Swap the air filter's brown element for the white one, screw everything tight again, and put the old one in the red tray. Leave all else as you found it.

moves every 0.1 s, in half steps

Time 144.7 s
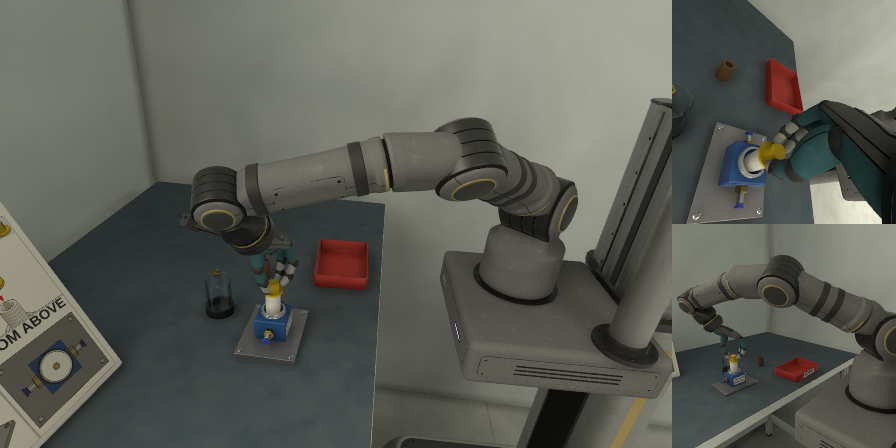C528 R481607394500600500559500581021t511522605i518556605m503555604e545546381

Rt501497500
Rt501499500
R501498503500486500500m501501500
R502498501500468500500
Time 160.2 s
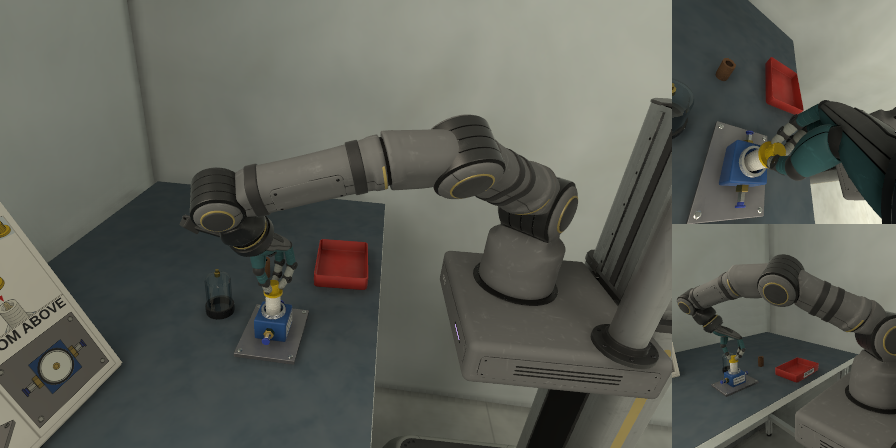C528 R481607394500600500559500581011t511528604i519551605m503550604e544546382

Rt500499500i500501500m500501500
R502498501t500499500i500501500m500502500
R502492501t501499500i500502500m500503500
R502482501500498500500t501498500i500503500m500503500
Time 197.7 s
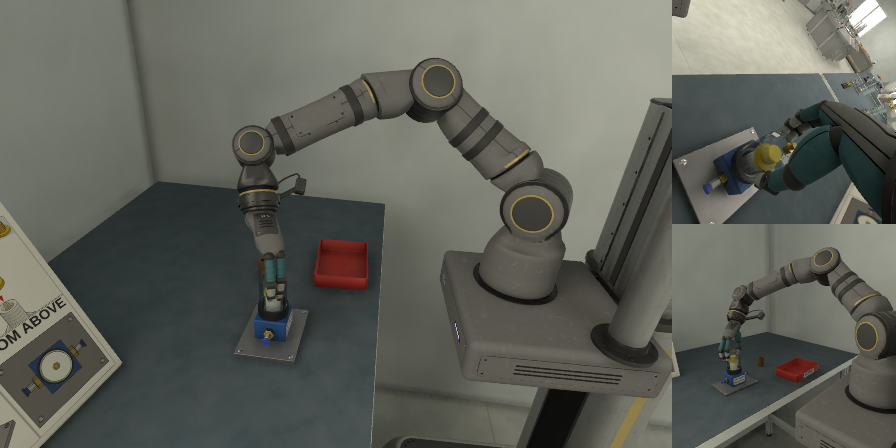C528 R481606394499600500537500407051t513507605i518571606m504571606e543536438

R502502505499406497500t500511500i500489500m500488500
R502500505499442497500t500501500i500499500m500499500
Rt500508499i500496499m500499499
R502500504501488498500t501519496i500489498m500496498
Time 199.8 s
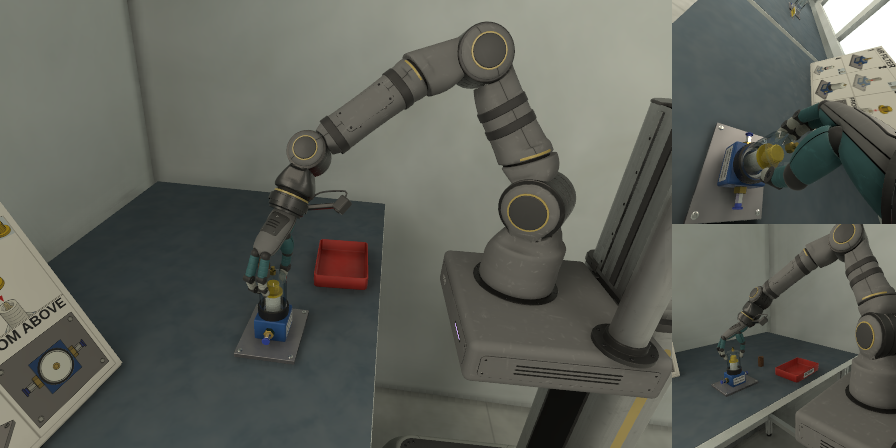C528 R482606394501600500439500420038t510513604i519564605m504564605e560520433

R499498502499564502500t507528493i498484496m500491498
R498498503499546502500t508531491i498482495m500489497
Rt509531491i498481495
Rt510531491m499489497
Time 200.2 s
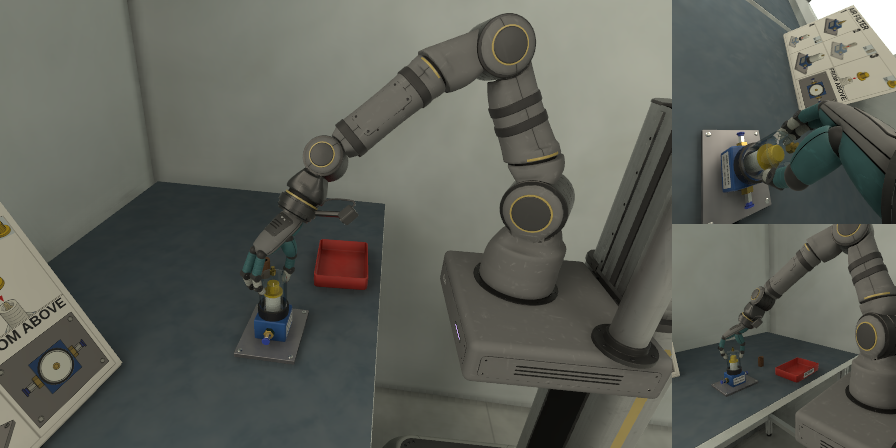C528 R482606394500600499420500440038t508514604i518563605m505564605e564517428

R499500502500496500500t511531491
hold
hold
hold
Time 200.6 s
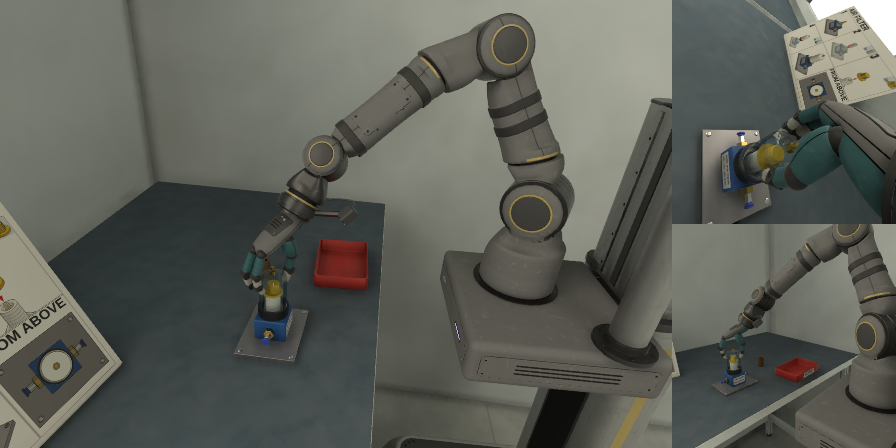C528 R482606394500600499421500438038t509513604i518563605m504564605e564517429

Rt511531490
Rt507518497i499490498m500494499
Rt500502500i500499500m500499500
Rt500499500i500501500m500501500
Rt500499500i500501500m500502500
R499496502t501498500i500502500m500502500
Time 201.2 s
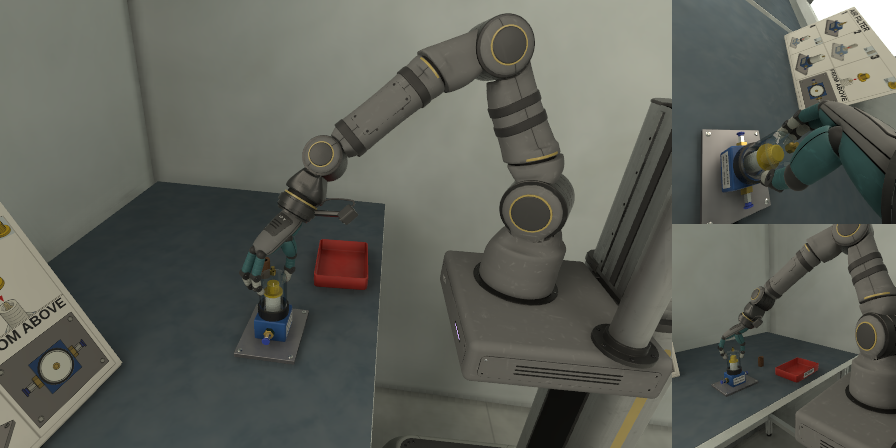C528 R481606394500600499421500438042t509511604i519565605m504565605e564517429

R499488502t501498500i500502500m500503500
R499474502t502492500i499508500m500507500
R502458501t502490500i499512500m500511500
R502454501t502492500i499509500m500508500
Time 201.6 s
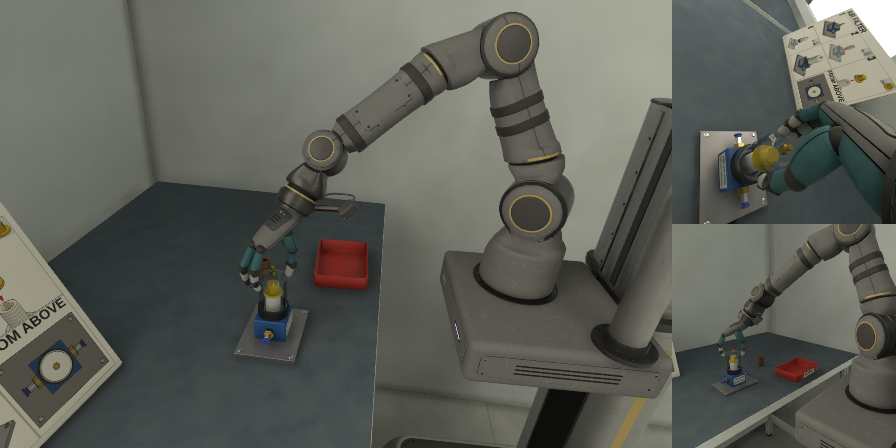C528 R481603394500600500421500438054t510505604i518572605m503572605e566516428

R502466501t502496500i500504500m500505500e515496511
Re506504531
Rt501500500e499512547
Re495516554
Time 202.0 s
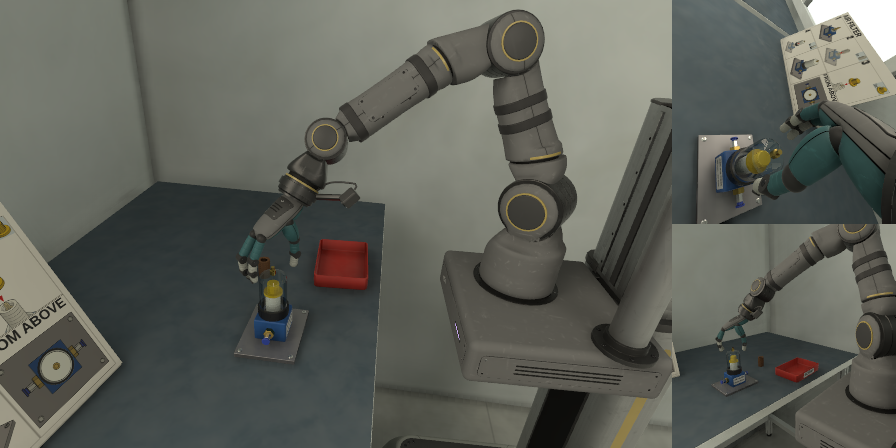C528 R482599394500600500421500438063t512501604i518577605m503577605e567516430

Re494518556
R497496501e493522558
Re492524560
Re491528561
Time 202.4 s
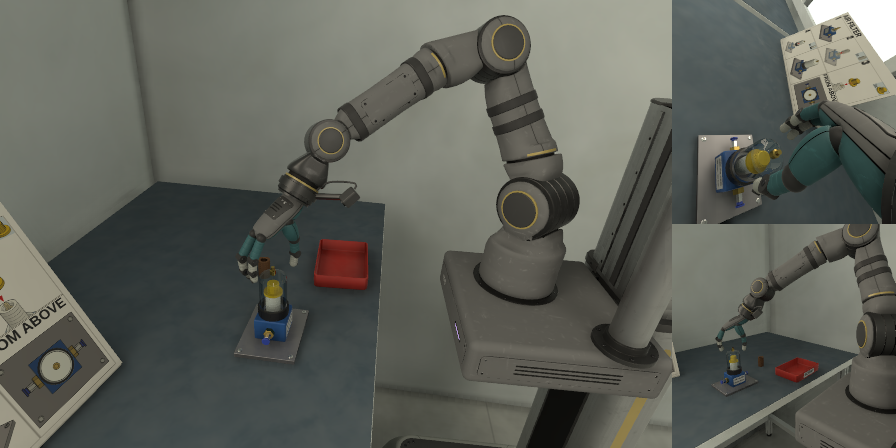C528 R482599394500600500421500438063t512501604i518577605m503577605e566519439

Re488534562
Re487540564
R498492503498502503500t500504500i500496500m500497500e493538561
R500468509496508511500t500506500i500495500m500491500e520516541
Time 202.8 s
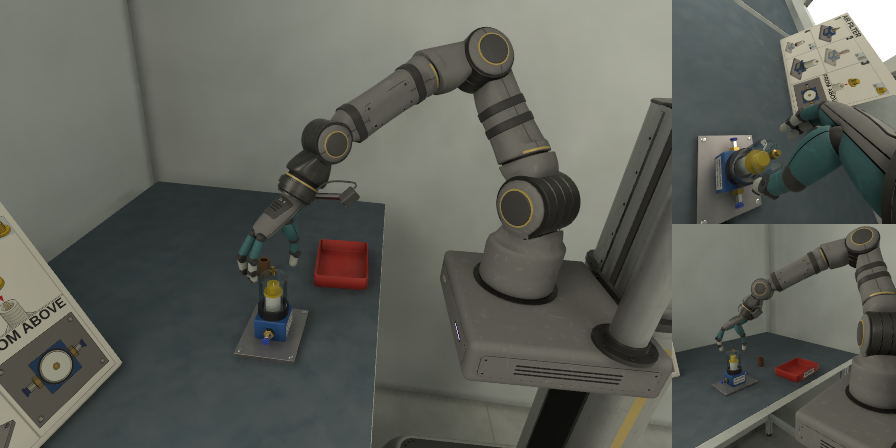C528 R482599394500600499421500438062t512502604i518576605m503576605e564524449

R500444516490518522500i500495500m500495500
R503430527481532538500t500505500i500495500m500495500
R500430541471544551500t500505500i500495500m500496500
R489446560460556558500t500505500
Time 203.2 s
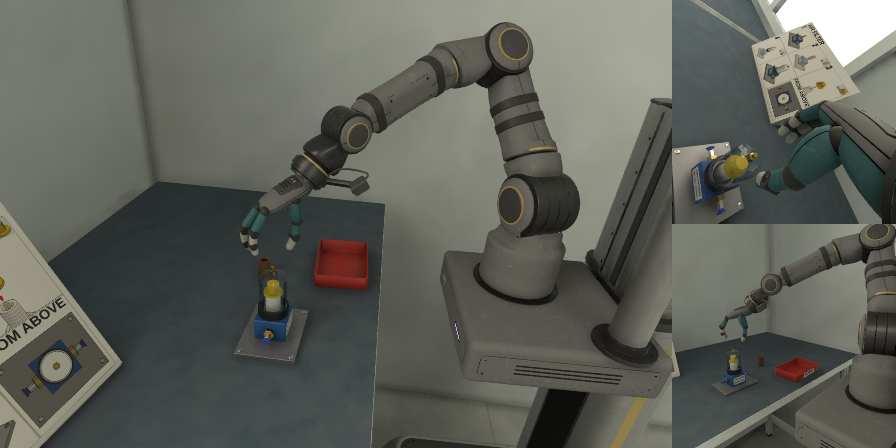C528 R481589397483598492415481451049t512508604i518569605m503569606e575520449

R474466579450566559500t501505500i500497500m500498499
R457484600442572554500t501515498i500491499m500495499
R447492619435576550500t500503500i500497500m500498500
R447496635430582543500t500498500i500501500m500500501
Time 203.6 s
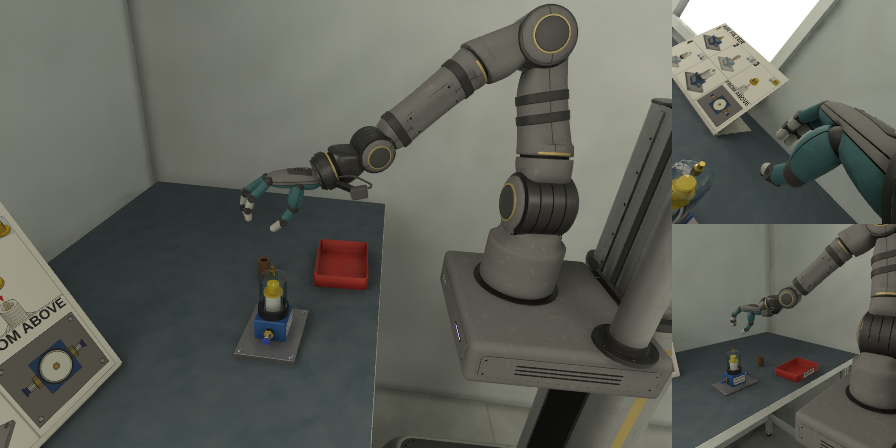C528 R475585409450584477415448493032t513519604i518562605m504565605e582513435

R456506638427586537500
R473528625424590528500m500502500
R491552601422592520500
R509580569422594511500
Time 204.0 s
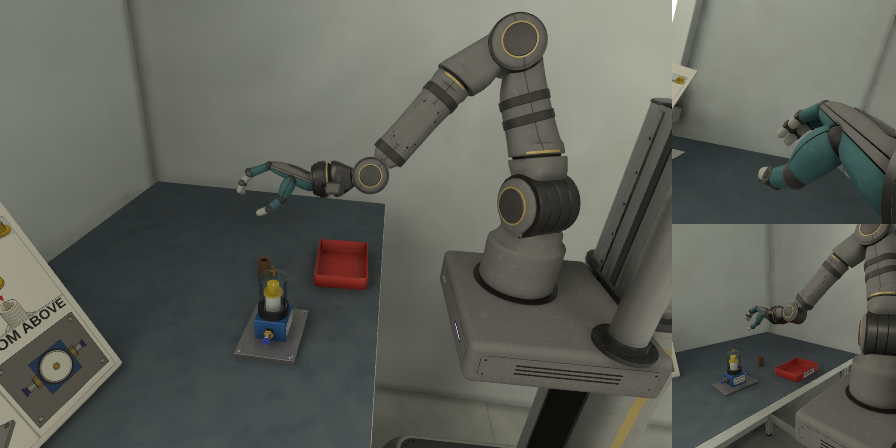C528 R468585428426562475435444552042t513512604i518567605m504567605e574518443

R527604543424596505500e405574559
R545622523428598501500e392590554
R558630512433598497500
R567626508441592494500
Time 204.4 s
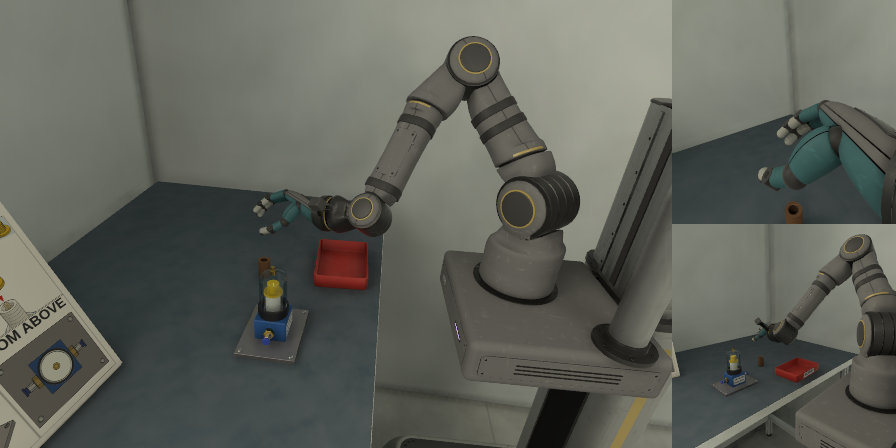C528 R472601434415552492475473593042t513512604i518567605m504567605e559529451

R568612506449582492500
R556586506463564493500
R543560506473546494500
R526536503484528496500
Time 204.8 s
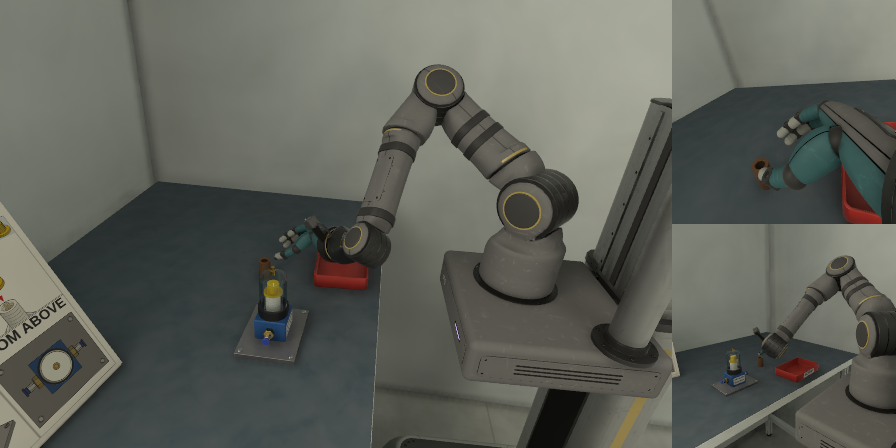C528 R481615436417554511511497599042t513512604i518567605m504567605e549541454

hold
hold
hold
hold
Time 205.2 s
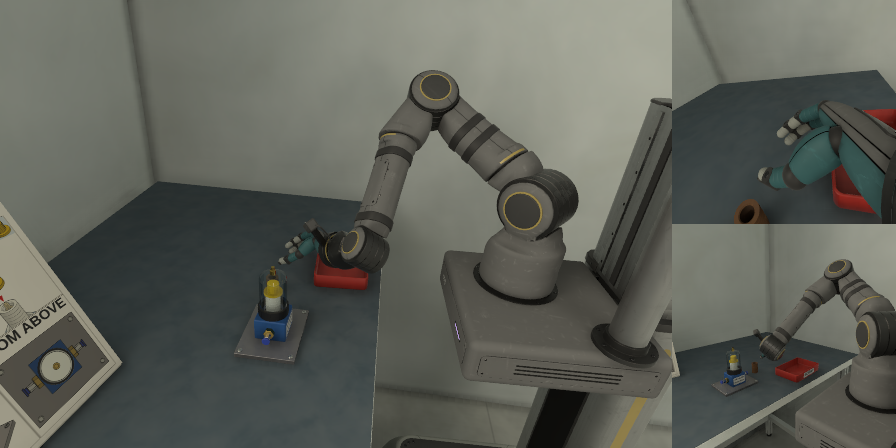C528 R483618436418556515518500598042t513512604i518567605m504567605e547543454

hold
hold
R496500500500490500500
R488500498500478500500
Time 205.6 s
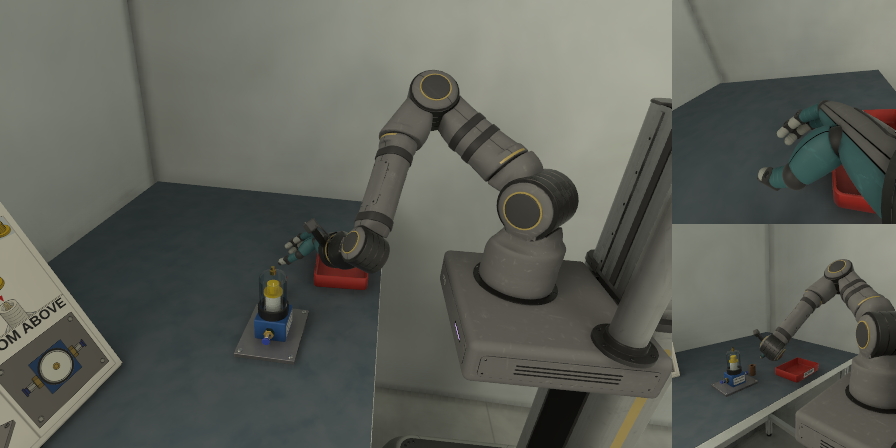C528 R483618436418556513516500599042t513512604i518567605m504567605e547543454

R475500500500456500500e535482520
R463500500500436500500e552474529
R459502500500414500500e575468538
R463500500500398500500e592468545
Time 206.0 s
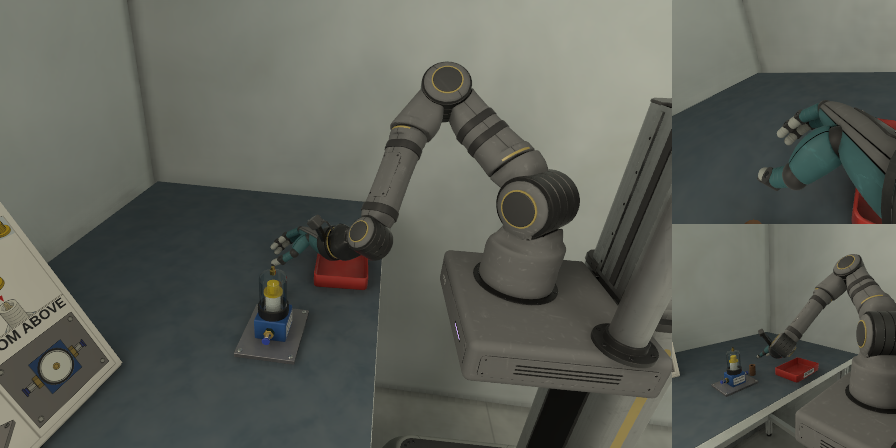C528 R477618435418555485482500598042t513512604i518567605m504567605e554539458

R484502496501386498500e606480556
R508502491503380499500
R527506485504378498500
R534508480504380498500t500502500i500498500m500498500
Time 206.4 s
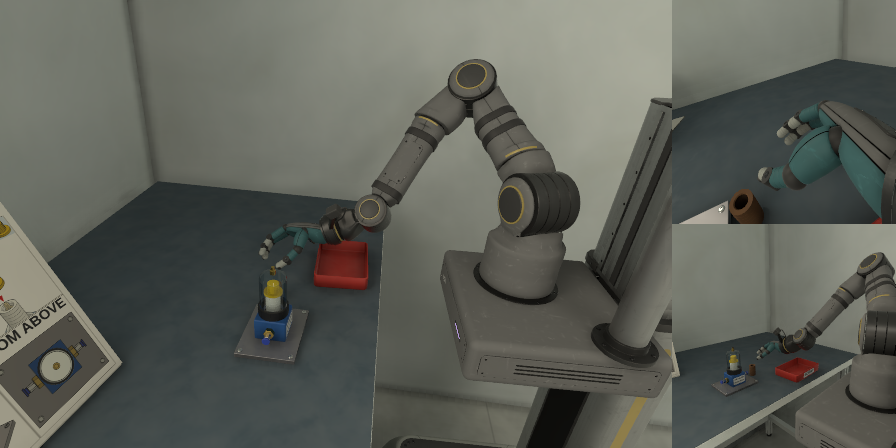C528 R477618430443555439427500569042t513512604i518567605m504567605e570538467

R528512479504390498500t500505500
R515516481505406498500t500502500m500498500
R503524479504430500500t500504500i500498500
R493528471504452500500t500500501m500498500
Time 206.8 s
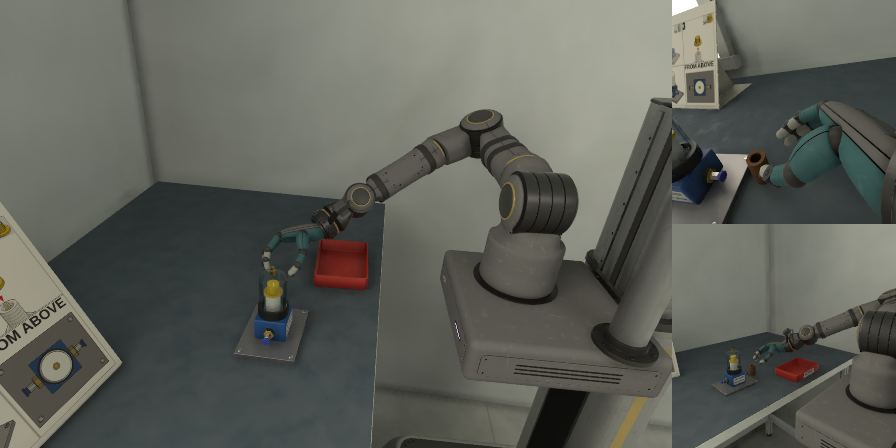C528 R481621425478557421403500526037t513516604i518564605m504565605e584564482

R491530463502472501500t500503500i500498500
R490528460t500501500m500498500
R493522468t500505500i500493500m500493500
R496516479i500490500m500490500
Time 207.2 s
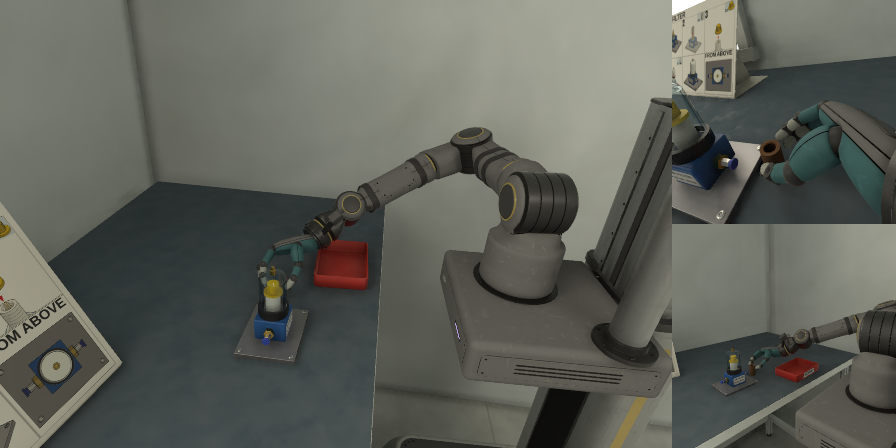C528 R480625420485557419402499518030t513518605i518560605m504560605e581574482

R497508489t500504500i500495500m500495500
R498504495t500505500i500495500m500495500
Rt500505500
hold
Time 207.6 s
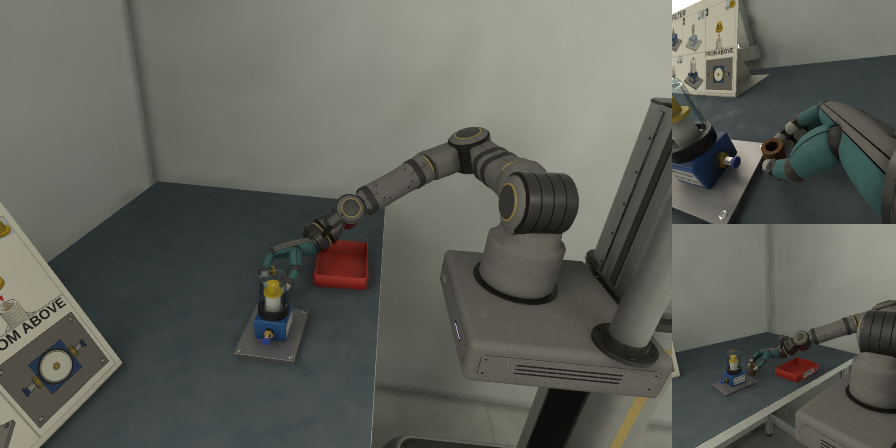C528 R479626419485557419402500518020t513522605i518555606m504554606e580574482

Rt500503499i500498499m500499499
Rt500507498i500495499m500498499
Rt500510497i500493498m500497499
hold
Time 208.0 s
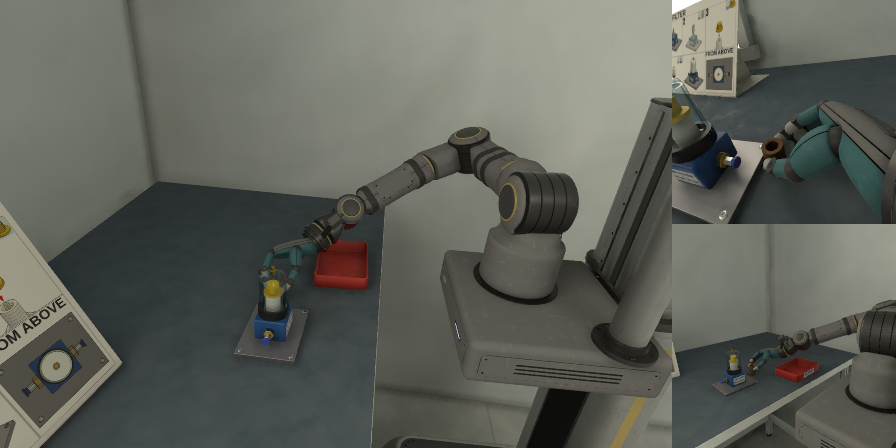C528 R479626419485557419402500518018t513523604i518555605m504554605e580574482

Rt501511497i499492498m500496499
hold
hold
R501500498
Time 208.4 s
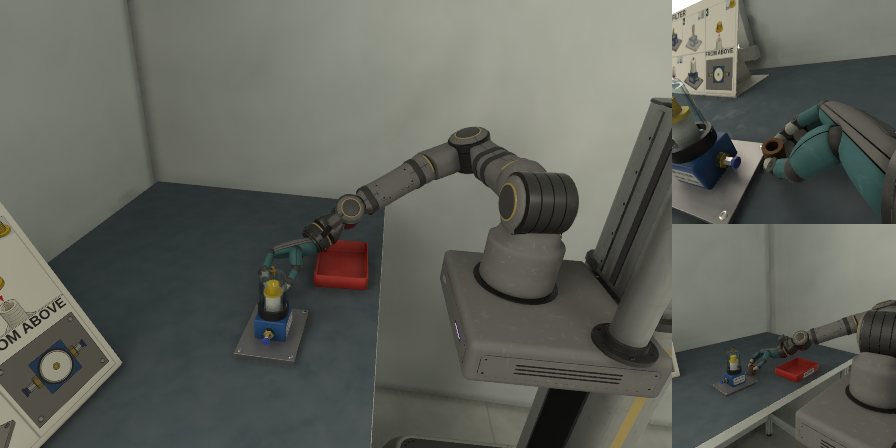C528 R479626419485557419402500518018t513524604i518555606m503554605e580573482

hold
hold
hold
R498492499
R500482500500502500500
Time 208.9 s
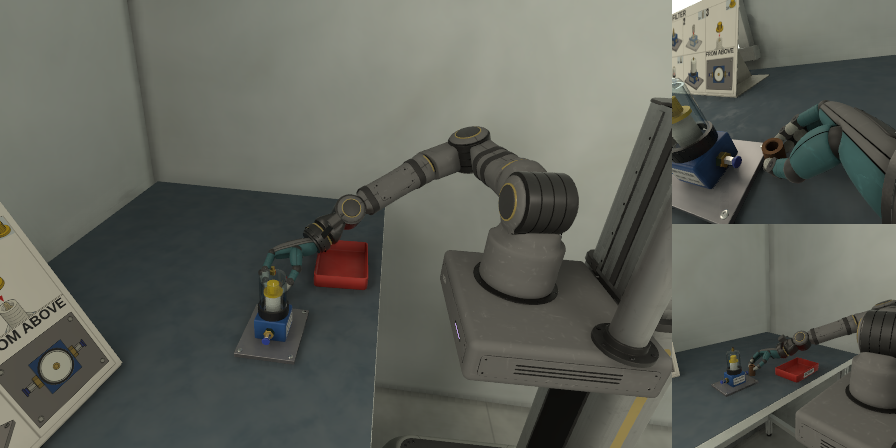C528 R480626418485557419402499518018t513524604i517555606m503554605e580573482

R502466504500512500500
R504452509501528498500
R501446519499550497500e478316446
R496444528499570497500e460288404
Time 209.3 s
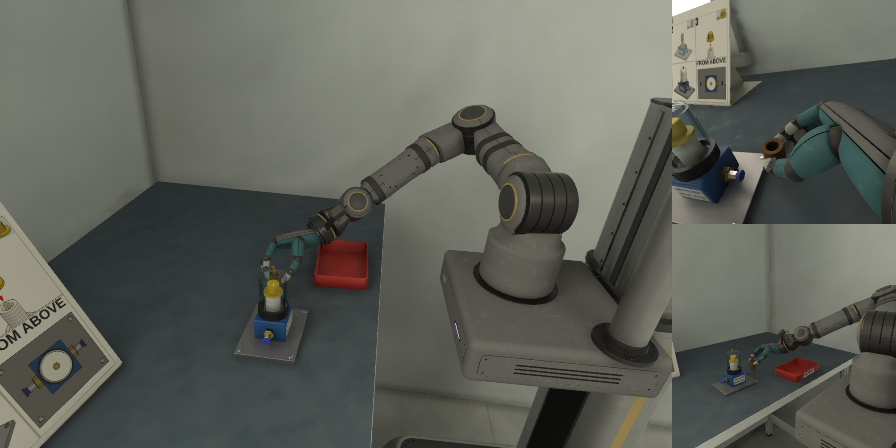C528 R480619419477557422404500529018t513524604i517555606m503554605e579558479

R484452541499592497500e441296365
R473462551501608498500e424330342
R475472552503620499500e418378341
R487482548505626498500e419426362
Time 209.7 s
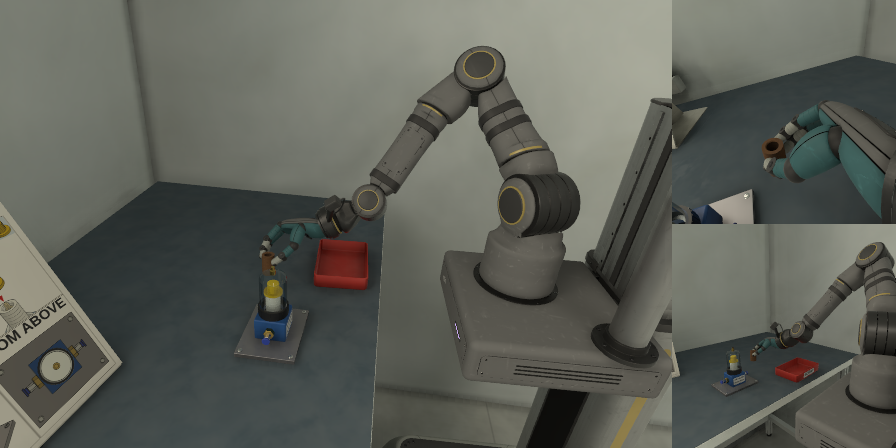C528 R475613426442557442431503572018t513524604i517555606m503553605e568530459

R520490539506628497500e425462389
R555498529506626494500e430490417
R591502526504624493500e439504441
R617506529502620492500e446514461
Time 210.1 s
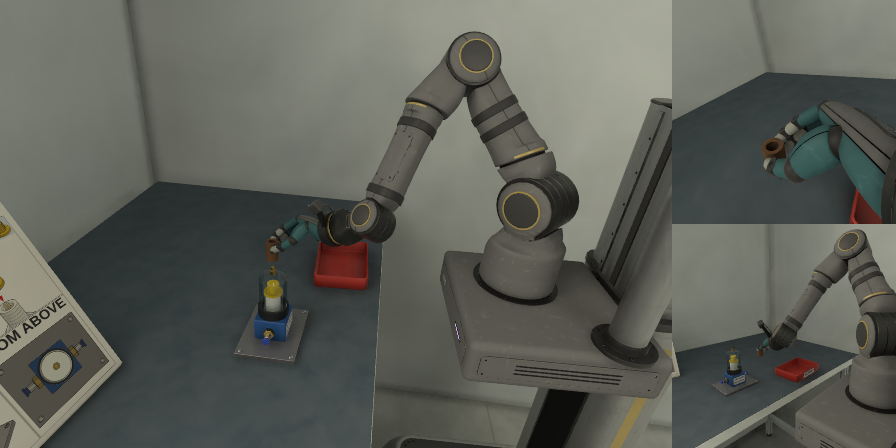C528 R479611433419557491491502600018t513524604i517555606m503553605e558525444

R631506537502616492500e456518475
R634504543501612494500e465520489
R623504547501604494500e472522500
R605504546500594496500e477522508
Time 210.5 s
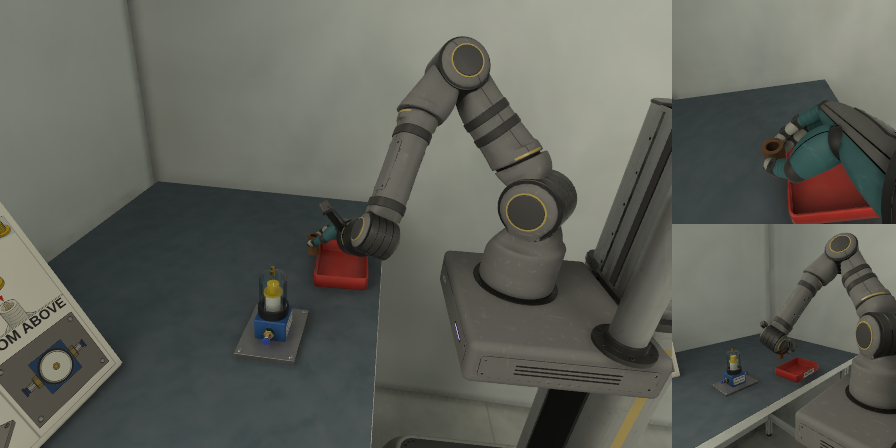C528 R500612442429559539549501587018t513524604i517555606m503553605e553528441

R578504537500578496500e481522512
R551504527499560497500
R528504516499538497500
hold
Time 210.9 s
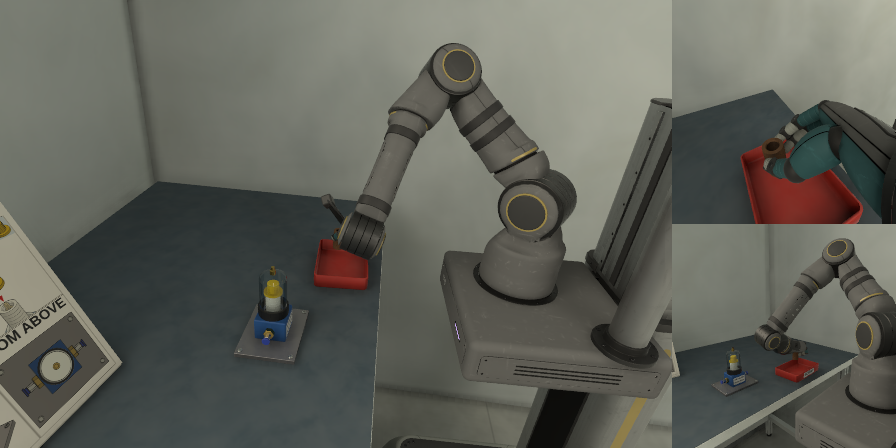C528 R510612447448560561576500564018t513524604i517555606m503553605e551530442

hold
hold
hold
R501506503i500491498
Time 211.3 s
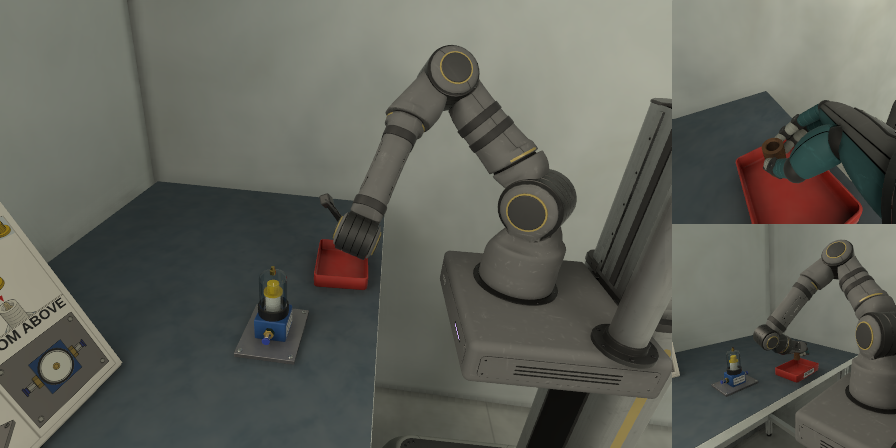C528 R511612448451560563579500562018t513524604i517555606m503553605e550531442

R501514503
R501526503
R499538502
R500546500
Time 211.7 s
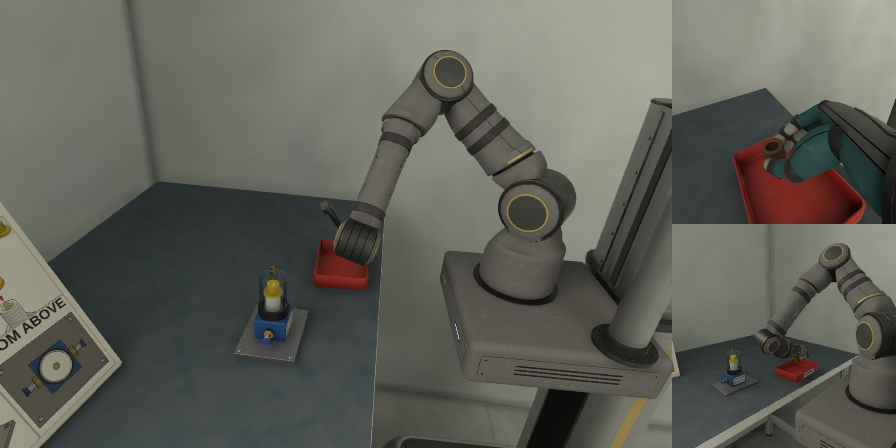C528 R511616448451561563579500562018t513523604i518554606m503553605e548533443

R500550500
R500546500
R500538500498500499500
R499526502
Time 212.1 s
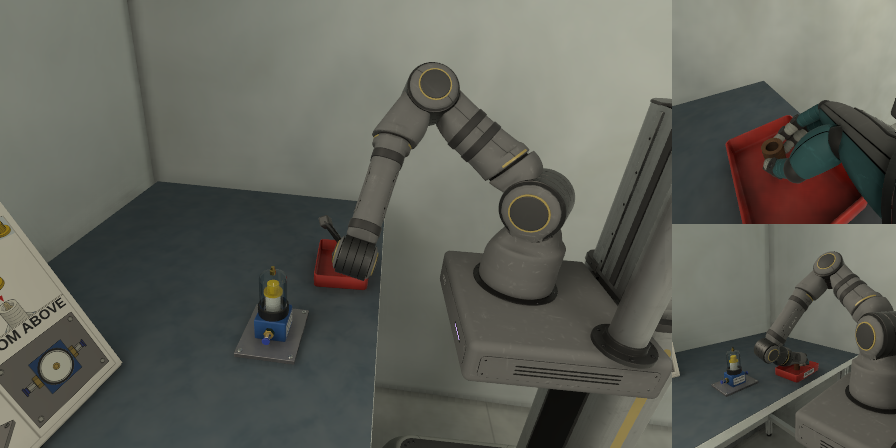C528 R511623448451561563579500562018t513523604i518554606m503553605e544538443

R500516500
hold
hold
hold
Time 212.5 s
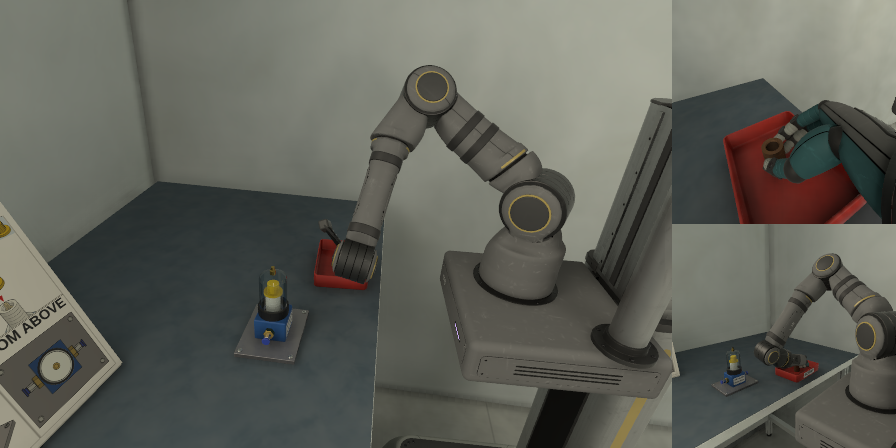C528 R511625448451561562579500562018t513523604i518554606m503553605e543539443

Rt501508498i499493498m500498499
Rt500503500i500498500m500499500
Rt500499500i500501500m500501500
Rt500499500i500502500m500502500
R500494500t500498500i500502500m500502500
R502486501t500498500i500503500m500503500
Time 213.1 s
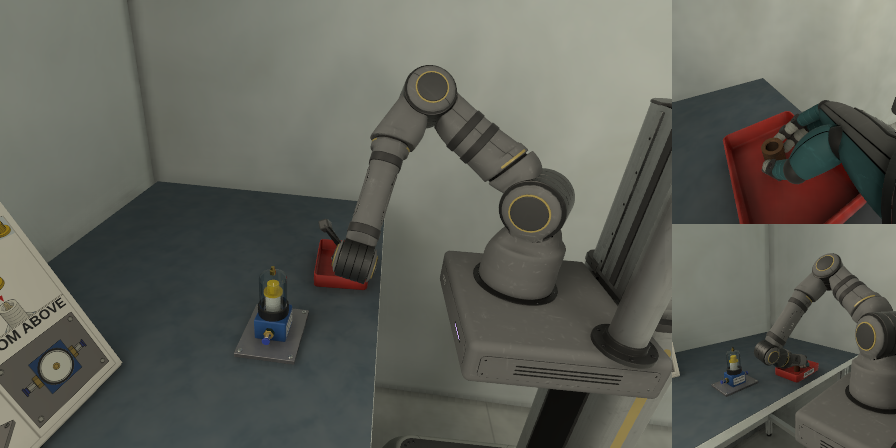C528 R511624448451561562579500562022t513521605i518556606m503555605e543539443

R504472498t500495500i500507500m500506500
R506456494t500499500i500502500m500502500e523472499
R507436492t500494500i500506499m500506500e534458496
R507418492t500490500i500509499m500510500e548446493
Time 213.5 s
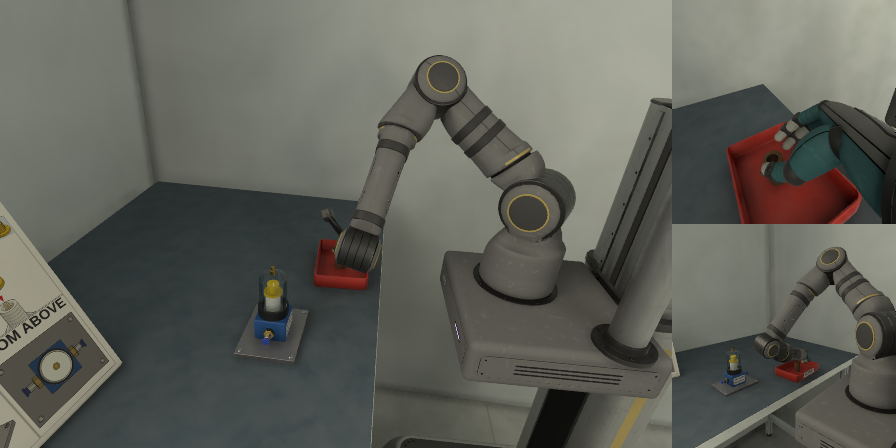C528 R512617447451561562579500562031t513517605i518561606m503560605e546535443

R507402492t500484500i500514499m500516500e562434484
R506392494t500488500i500512500m500513500e572432479
R505394496
R504402498
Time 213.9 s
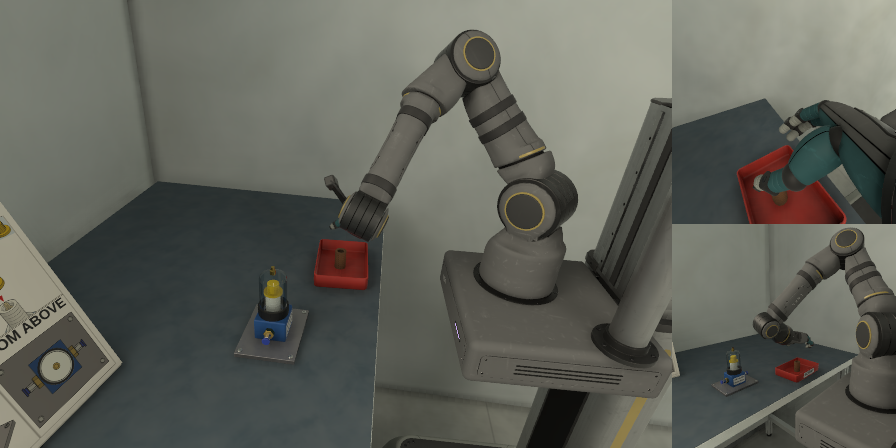C528 R513601446451561562579500562058t513504605i518575605m503575605e557525440

R502424497
R501444498
R501468498
R500484500
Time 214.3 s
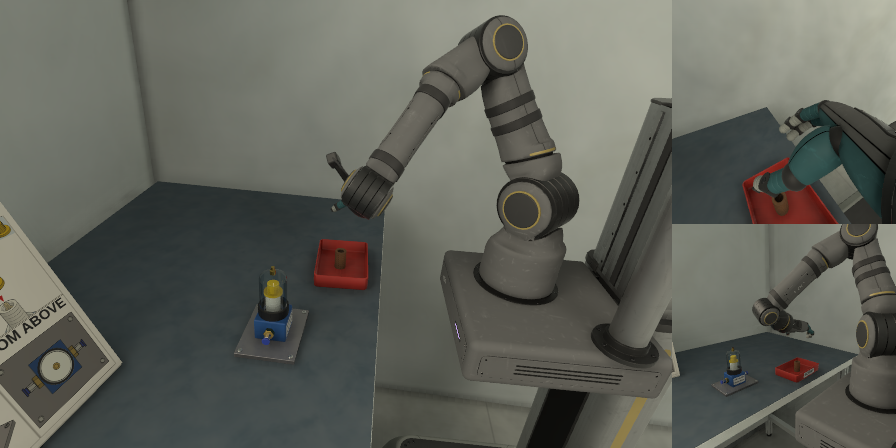C528 R513593445451561562579500562059t513503605i518575605m503575605e565519437

hold
hold
hold
hold
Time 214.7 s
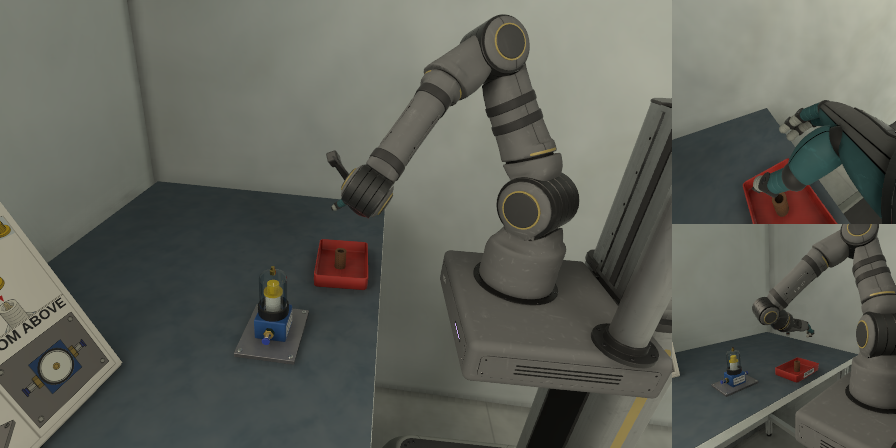C528 R513592445451561562579500562059t513503605i518575605m503575605e565518436

hold
hold
hold
hold
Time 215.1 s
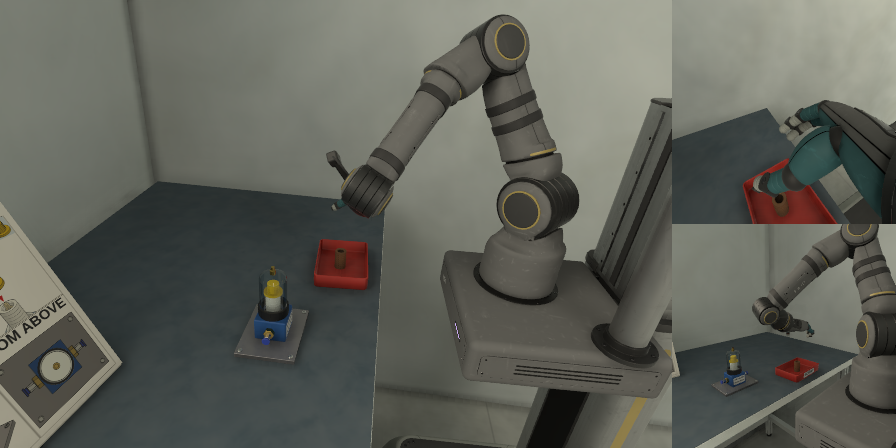C528 R513592445451561562579500562059t513503605i518575605m503575605e565518436

done
